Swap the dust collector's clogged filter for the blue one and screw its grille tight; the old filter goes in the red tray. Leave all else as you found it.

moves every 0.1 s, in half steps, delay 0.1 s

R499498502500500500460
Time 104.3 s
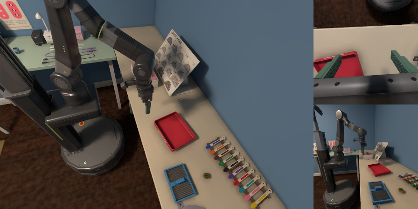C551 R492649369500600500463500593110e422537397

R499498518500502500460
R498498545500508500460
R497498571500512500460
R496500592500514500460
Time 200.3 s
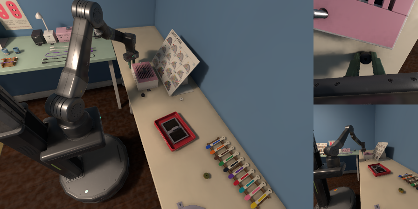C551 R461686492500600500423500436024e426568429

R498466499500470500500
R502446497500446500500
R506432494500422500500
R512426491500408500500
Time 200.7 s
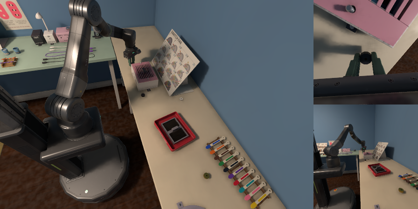C551 R461678492500600500447500415024e426565427

R520428486500402500500
R530436480500402500500
R543446473500402500500
R551458467500402500500
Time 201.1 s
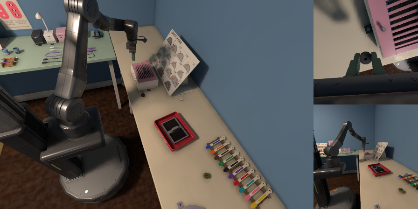C551 R468662488500600500528500404024e427558418

R557472463500402500500
R551490467500416500500
R536508477500440500500
R519514487500466500500
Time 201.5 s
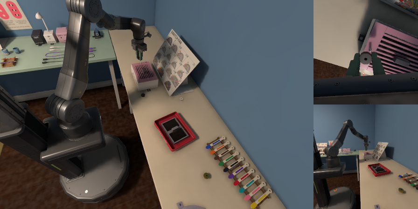C551 R479660481500600500578500438024e432557415

R506508494500486500500
hold
hold
hold
R499504497
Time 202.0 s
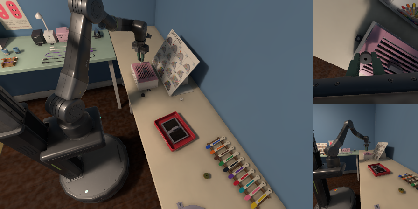C551 R480661481500600500582500443024e433557415

R499512497
R499514497
R498512499
hold
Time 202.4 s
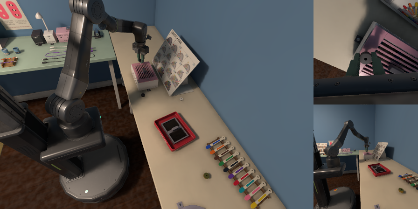C551 R480664481500600500582500442024e433558416

R499500497
hold
hold
R499506497
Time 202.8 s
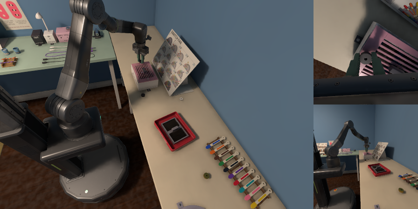C551 R480664481500600500582500442024e433558416

R499514497501508498500
R499510497501546498500
R499502497500588500500
R499502497500606500500
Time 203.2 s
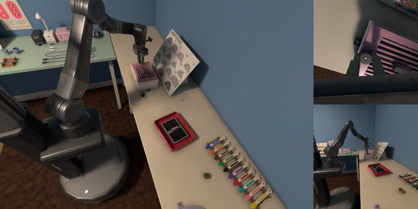C551 R480666481500600500557500418024e433559417

R499502497500610500500
R499502497500612500500
R499502497500612500500
R499502497500610500500
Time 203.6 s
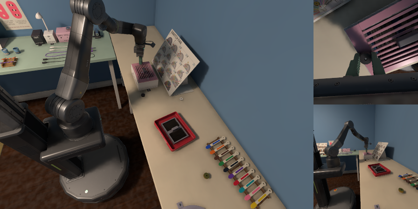C551 R480666481500600500477500403024e433559417

R499502497500610500500
R499502497500610500500
R499502497500612500500
R499502497500612500500
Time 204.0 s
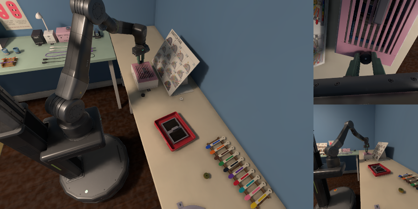C551 R480666481500600500418500443024e433559417

R499502497500610500500
R499502497500610500500
R499502497500610500500
R499502497500612500500
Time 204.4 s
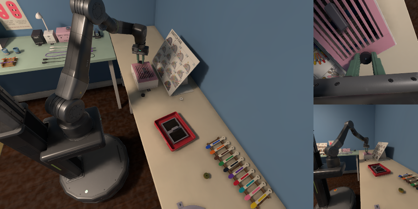C551 R480666481500600500406500534024e433559417

R499502497500612500500
R499502497500610500500
R499502497500610500500
R499502497500610500500
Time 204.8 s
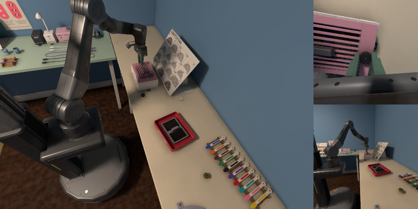C551 R480666481500600500463500593024e433559417

R499502497500612500500
R498502499500612500500
R498502499500610500500
R499502497500610500500
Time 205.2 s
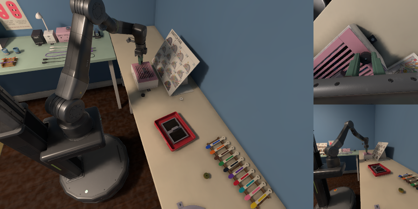C551 R480666481500600500535500594024e433559417

R499502497500610500500
R499502497500610500500
R499502497500612500500
R501502498500612500500
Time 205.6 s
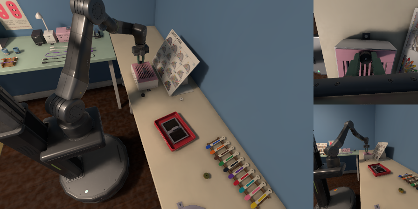C551 R480666481500600500593500537024e433559417

R501502498500602500500
R499502497500564500500
hold
R499502497500504500500
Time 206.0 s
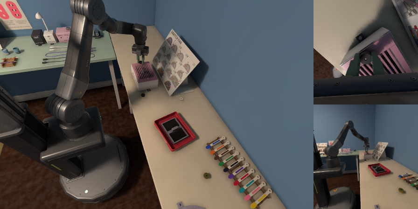C551 R480666481500600500598500478024e433559417

hold
R499502497500500500513
hold
hold
hold
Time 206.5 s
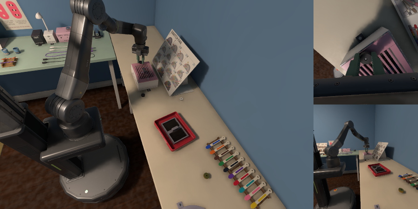C551 R480666481500600500597500477037e433559417

hold
hold
R498496499500492500500
R498496499500452500500
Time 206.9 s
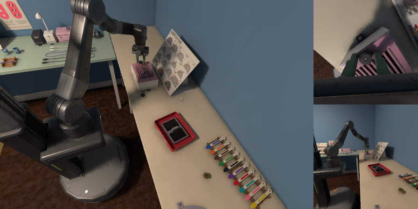C551 R480666481500600500598500480037e433559417

R499496497500410500500
R499496497500394500500
R499496497500390500500
R499496497500388500500
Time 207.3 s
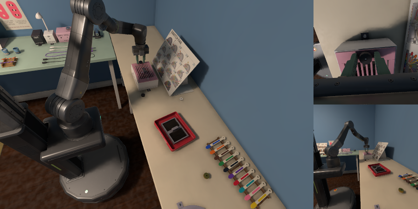C551 R480666481500600500585500552037e433559417

R499498497500388500500
R499498497500388500500
R499498497500388500500
R499498497500388500500
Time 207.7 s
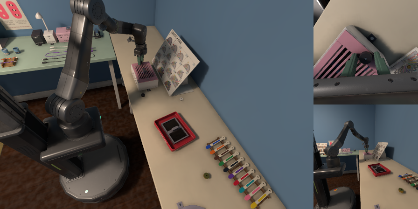C551 R480666481500600500516500599037e433559417

R499498497500390500500
R499498497500390500500
R499498497500388500500
R498498499500388500500
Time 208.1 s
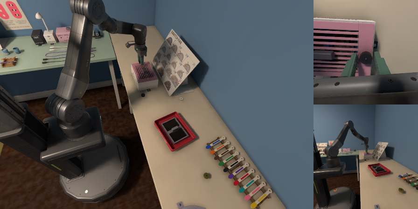C551 R480666481500600500436500577037e433559417

R498498499500388500500
R499498497500388500500
R499498497500390500500
R499498497500390500500
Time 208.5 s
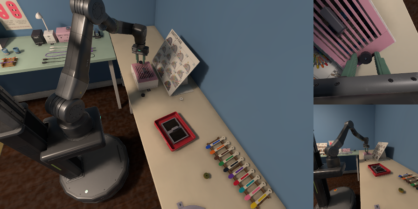C551 R480666481500600500400500502037e433559417

R499498497500388500500
R499498497500388500500
R499498497500388500500
R498498499500388500500
